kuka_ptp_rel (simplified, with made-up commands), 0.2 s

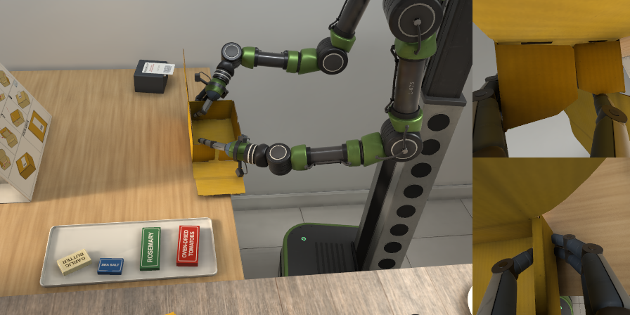R joints 1 7 85 54 -73 60, 616 -117 32, 55 18 -81, 16 -98 -11, 4, tips 0 -13 142, 12 7 145, -12 9 145. L joints -2 -16 94 108 -19 135, 508 65 60, 49 -80 -35, 87 43 24, 126, tips 0 75 146, 12 -74 146, -12 -74 147. Torso joints 721. Base. Camera 462 1388 1096, 0 -77 -64, -100 -4 5

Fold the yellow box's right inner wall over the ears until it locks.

R: PTP_REL {A1 -1.23, A2 -0.41, A3 0.92, A4 -3.79, A5 1.11, A6 0.75}
R: GRIP(0.0)
R: SET_thumb({thumb_x 0.0, thumb_y 1.1, thumb_z 0.0})
R: SET_index({index_x 0.0, index_y 1.0, index_z 0.0})
L: PTP_REL {A1 -0.31, A2 -0.71, A3 2.44, A4 -5.28, A5 1.12, A6 5.61}
L: GRIP(124.9)
